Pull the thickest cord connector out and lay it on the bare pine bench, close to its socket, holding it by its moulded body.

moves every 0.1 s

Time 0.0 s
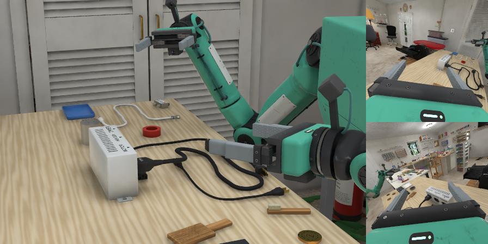C518 R484566600465508407407510536110e553639648 L518569441419507558559506581110e631626390

R501499500 L501499500
B495500500
B481500500
B466500500
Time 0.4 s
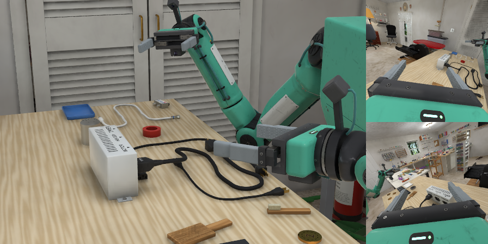C518 R487566600465508407407511535110e556639648 L522570441419507559559506581110e634626391

B459500500
B462500500
B474500500
hold
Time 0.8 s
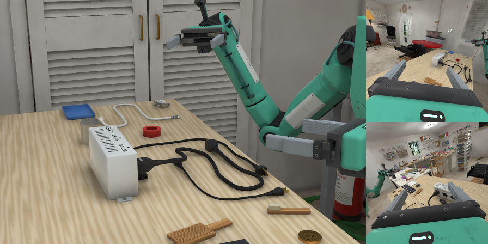C518 R504565603465507407407510536110e571639650 L539569444419506558559507581110e649626393

hold
hold
hold
hold
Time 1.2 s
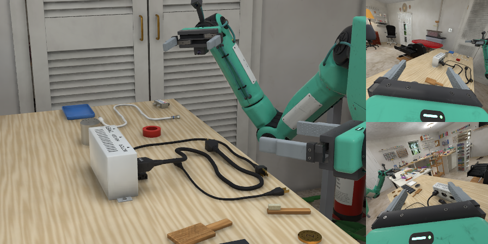C518 R502566602465508407407510535110e571639650 L537569444419507559559506581110e649626393

hold
hold
hold
hold
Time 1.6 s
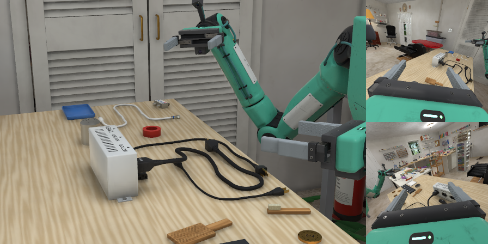C518 R502566602465508407407510535110e571639650 L537569444419507558559506581110e650626393

hold
hold
R500500498500500499500
R498501493501500498500
R495502488502500496500e493496500
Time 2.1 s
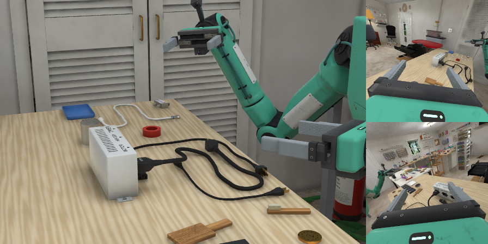C518 R501566600465509407407512535110e571639650 L537569444419507558559506581110e650626393

R493504483504500495500e490495499
R491505477505501493500e488493499
R490506472506501492500e486491500
R489509469506502491500e485490500
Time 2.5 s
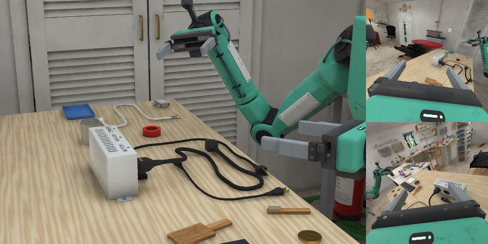C518 R497569589466520408409519538110e566636650 L537569444419507558559506581110e650626393

R489511466507503490500e483489500
R489512463509504490500e481486499
R490514461510505490500e480484499
R490516461510506490500e480482500
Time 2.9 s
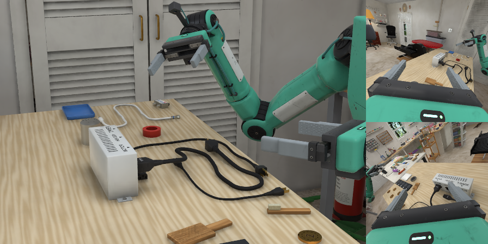C518 R492575573465538414416527546110e558630650 L537569444419507558559506581110e650626393

R491518461511507491500e479481500
R492519463511509492500e479479500
R494521465511510494500e480479501
R495522468511511495500e481478501
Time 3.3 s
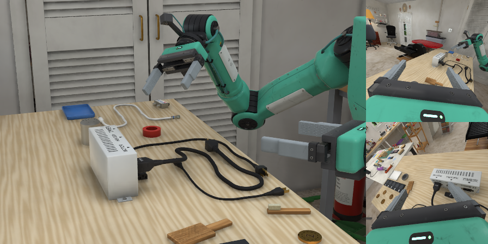C518 R488584557460555427426527561110e549621650 L537569444419507558559506581110e650626393

R496523472511512497500e482476501
R496523476510513498500e483475501
R497523480509513500500e484475501
R497522484508512502500e486476502
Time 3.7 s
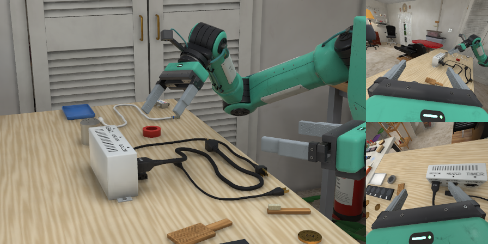C518 R486594547448565445439518577110e542611650 L537569444419507558559506581110e650626393

R498521488506512503500e488477502
R498520492505511503500e490477503
R499519495505510504500e491477503
R499517498504509505500e492478502
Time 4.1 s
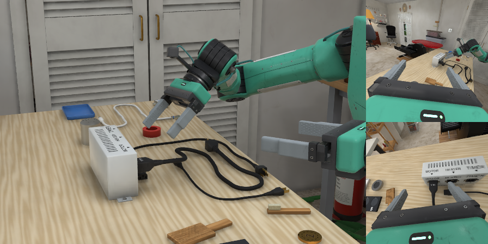C518 R485603543437566459452508587110e537601651 L537569443419507558559506581110e650626393

R499515500503508505500e494482504
R500513502502507505500e495482503
R500512503501506505500e496483503
R500510503501505505500e497487503
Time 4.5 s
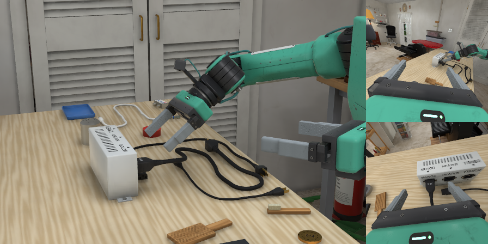C518 R485609544428561468461502592110e535593652 L537569443419507558559506581110e650626393

R500508503501504504500e497489501
R501506504500503503500e498489500
R501504503500502502500e499492502
R501503503500501501500e500496501
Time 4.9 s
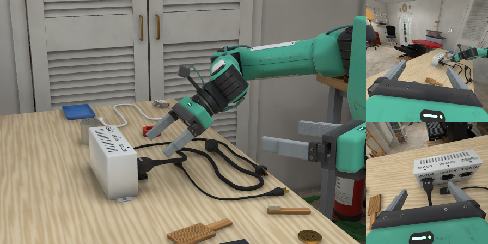C518 R484612545424558471464500593110e534589653 L537569443419507558559506581110e650626393

R501501502500501501500e499497500
hold
hold
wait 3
R502499501
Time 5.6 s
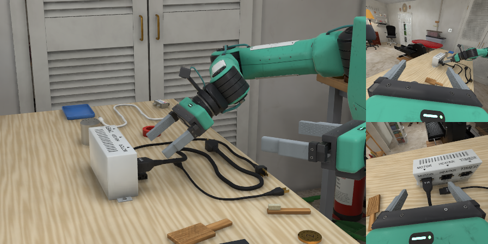C518 R485612545423558471465500594110e534588653 L537569443419507558559506581110e649626393

hold
hold
hold
R493508498500500500460
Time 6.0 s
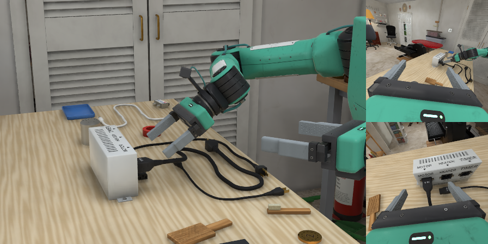C518 R484612545423558471465500594107e534588653 L537569443419507558559506581110e649626393

R485516495500500500460
R482519494500500500466
R483517494
R487513496
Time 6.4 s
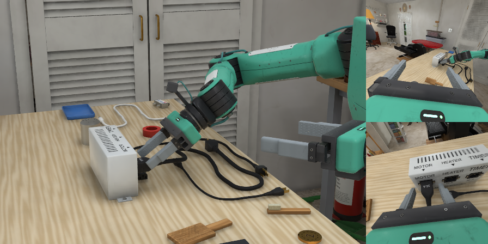C518 R477621542424558472465500594062e533592650 L537569443419507558559506581110e649626393

R492507498
R497502499
hold
hold
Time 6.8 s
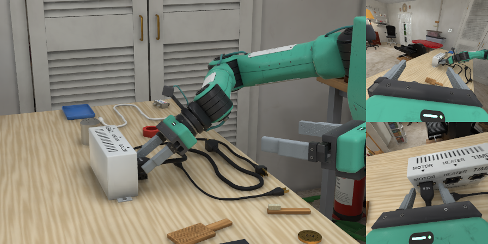C518 R475622541423558472465500594062e532593649 L537569443419507558559506581110e649626393

R500499501500500500460
R500499501500500500460
R500499501500500500460
R500499501500500500467
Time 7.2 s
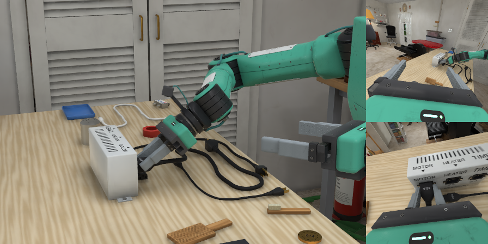C518 R475622541424558471465500594032e532593649 L537569443419507558559506581110e649626393

hold
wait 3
R504499502
R507499503
R513499505
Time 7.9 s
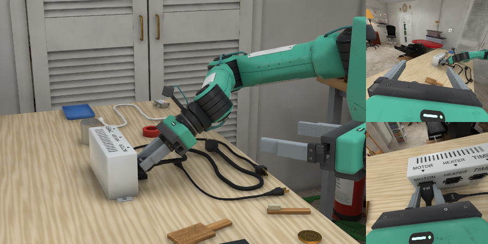C518 R475622541423557471465500594032e532593649 L536569443419507558559506581110e649626393

R519499507e504498506
R524499509e505497507
R526499509
R515499506
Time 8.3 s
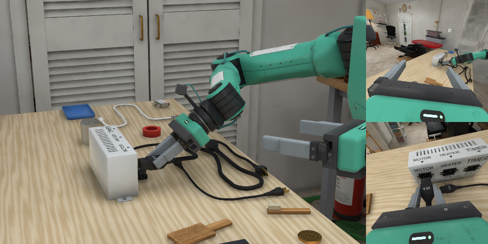C518 R483621544423558471465500594032e535593652 L537569444419506559559506581110e650626393

hold
R499501500
hold
hold
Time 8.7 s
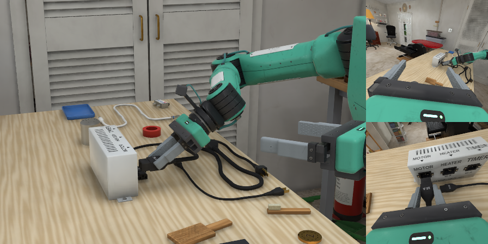C518 R483622544424558471465500594032e535593652 L537569443419507559559506581110e650626393

R505501497500496500500
R507505492500492500500
R509509489500488500500
R510510488500486500500
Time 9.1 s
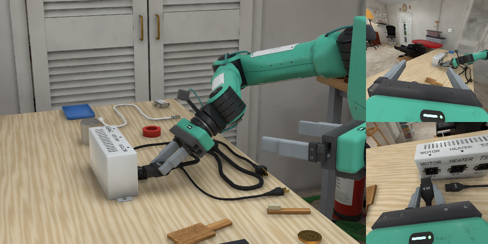C518 R486625540428558462453500588032e536594654 L537569443419507558559506581110e650626393

R511510488499485500500
R511511488499486500500
R509511491500489500500e502498504
R506510494500492500500
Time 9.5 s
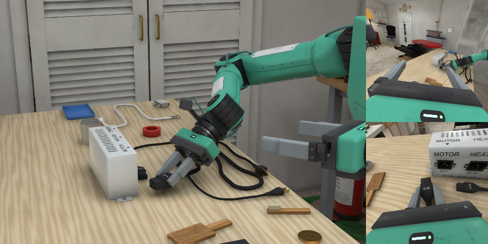C518 R489630536437558449437500578032e538594656 L537569444419507558559506581110e650626393

R503509497
R502510499
R502506500
hold
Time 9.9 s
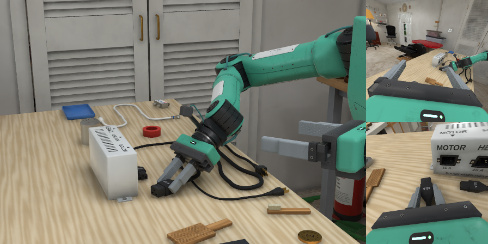C518 R490633535438558448436500577032e538595656 L537569444419507558559506581110e650626393

hold
hold
R501500501500499500518
hold
hold
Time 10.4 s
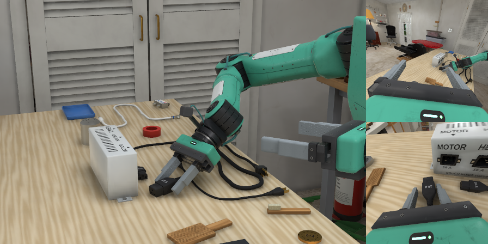C518 R490633535438558447435500576050e538595656 L537569444419507558559506581110e650626393

hold
R502493501500501500510
R503484502
R505473504500500500525
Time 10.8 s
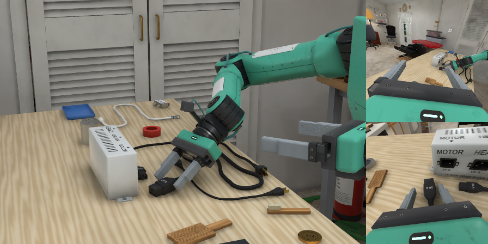C518 R491629536438558448436500576070e538594656 L537569443419507558559506581110e650626393

R507463506e498477507
R509457506500500500529e498475508
R508457507500500500500e499475507
R507463506e500479506
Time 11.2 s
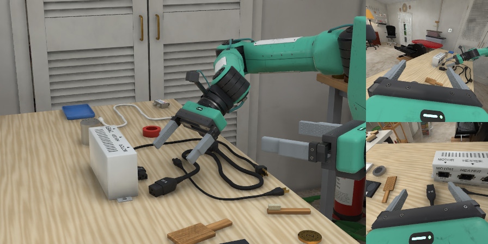C518 R494612538438558448435500576110e538584659 L537569444419506559559506581110e650626393

R505472504e500485505
R504483503e500491502
R502493501
hold
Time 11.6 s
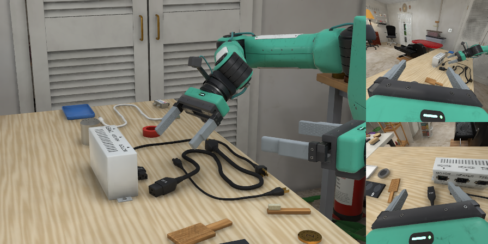C518 R495606539438558448435500576110e538580660 L537569444419507558559506581110e650626393

hold
hold
hold
hold
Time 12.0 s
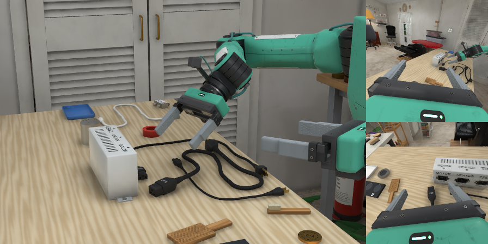C518 R495606539438558448435500576110e538580660 L537569444419507558559506581110e650626393

R501499501
hold
hold
hold
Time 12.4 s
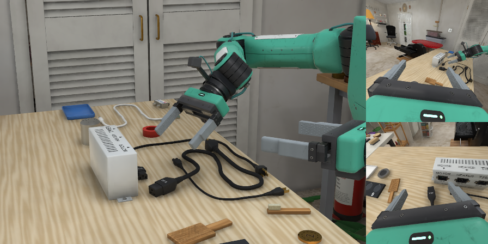C518 R495606539438558448435500576110e538580660 L537569444419507558559506581110e650626393

done
